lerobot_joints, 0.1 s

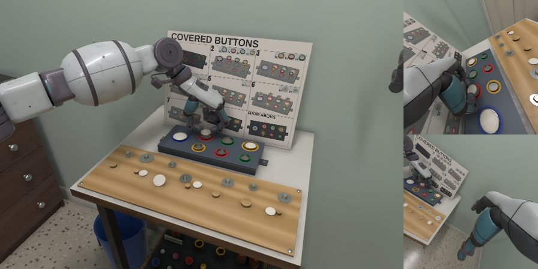R joints 32 119 22 111 -76 62 -146, 663 -413 326, 0 0 -100, 100 0 0, 119, tips 21 -14 152, 30 130 154, 6 130 155. L joints 122 17 -80 55 107 -67 -45, 942 -39 34, 0 -2 -100, -20 98 -2, 12, tips 24 -34 134, 26 -78 136, 9 -55 82. Torso joints 274. Camera 283 -260 486, 78 28 -55, 33 -94 -1
{"right_j1.pos": 32.5, "right_j2.pos": 118.9, "right_j3.pos": 22.4, "right_j4.pos": 111.4, "right_j5.pos": -76.4, "right_j6.pos": 62.4, "right_j7.pos": -146.3, "right_grip.pos": 100, "right_thumb_x.pos": 21.3, "right_thumb_y.pos": -13.5, "right_thumb_z.pos": 151.9, "right_index_x.pos": 30.0, "right_index_y.pos": 129.6, "right_index_z.pos": 153.6, "right_middle_x.pos": 5.7, "right_middle_y.pos": 130.2, "right_middle_z.pos": 154.5, "left_j1.pos": 121.7, "left_j2.pos": 17.3, "left_j3.pos": -79.6, "left_j4.pos": 55.1, "left_j5.pos": 107.4, "left_j6.pos": -66.9, "left_j7.pos": -45.4, "left_grip.pos": 10, "left_thumb_x.pos": 24.4, "left_thumb_y.pos": -34.3, "left_thumb_z.pos": 133.8, "left_index_x.pos": 26.3, "left_index_y.pos": -78.0, "left_index_z.pos": 136.1, "left_middle_x.pos": 8.8, "left_middle_y.pos": -54.8, "left_middle_z.pos": 81.9, "t1.pos": 274.2}

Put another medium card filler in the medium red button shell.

{"right_j1.pos": 32.4, "right_j2.pos": 118.8, "right_j3.pos": 22.4, "right_j4.pos": 111.4, "right_j5.pos": -76.4, "right_j6.pos": 62.4, "right_j7.pos": -146.3, "right_grip.pos": 100, "right_thumb_x.pos": 21.2, "right_thumb_y.pos": -13.5, "right_thumb_z.pos": 151.9, "right_index_x.pos": 30.0, "right_index_y.pos": 129.5, "right_index_z.pos": 153.6, "right_middle_x.pos": 5.7, "right_middle_y.pos": 130.2, "right_middle_z.pos": 154.5, "left_j1.pos": 121.6, "left_j2.pos": 17.5, "left_j3.pos": -79.7, "left_j4.pos": 55.6, "left_j5.pos": 107.1, "left_j6.pos": -66.5, "left_j7.pos": -45.2, "left_grip.pos": 0, "left_thumb_x.pos": 24.3, "left_thumb_y.pos": -37.9, "left_thumb_z.pos": 131.9, "left_index_x.pos": 27.2, "left_index_y.pos": -72.8, "left_index_z.pos": 133.9, "left_middle_x.pos": 8.8, "left_middle_y.pos": -54.8, "left_middle_z.pos": 81.8, "t1.pos": 274.2}
